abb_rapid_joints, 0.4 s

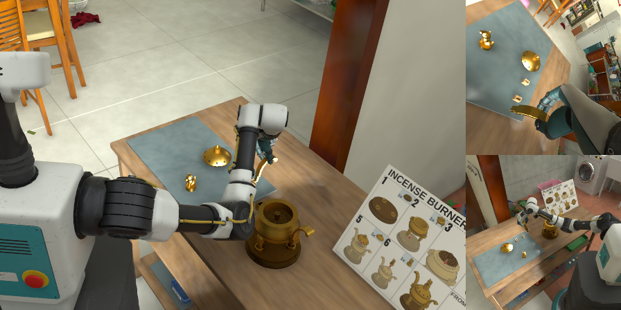R joints 36 36 84 37 -90 -37, 547 -476 144, -3 -31 -95, 87 45 -18, 16, tips 15 30 124, 24 61 125, 7 62 125, -10 42 56, -22 42 51. Torso joints 345. Base. Camera -588 -384 1088, 77 1 -64, 5 -100 5
MoveAbsJ [36.4,35.6,84.4,36.6,-89.7,-36.8], vmax, fine, tool0;
g_MoveTo 16.3;
Set_thumb [15.2,30.2,123.9];
Set_index [24.1,61.3,125.5];
Set_middle [7.1,61.6,124.7];
Set_ring [-10.0,42.1,56.2];
Set_little [-21.9,42.1,50.7];
Set_torso [345.0];
Set_base [0.0,0.0,0.0];

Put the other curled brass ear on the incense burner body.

MoveAbsJ [39.9,44.6,78.2,66.2,-92.7,-62.1], vmax, fine, tool0;
g_MoveTo 1.8;
Set_thumb [17.2,54.8,115.3];
Set_index [21.8,48.2,120.5];
Set_middle [6.1,50.8,119.9];
Set_ring [-10.4,41.6,56.8];
Set_little [-21.6,42.1,50.6];
Set_base [0.0,-0.1,0.0];
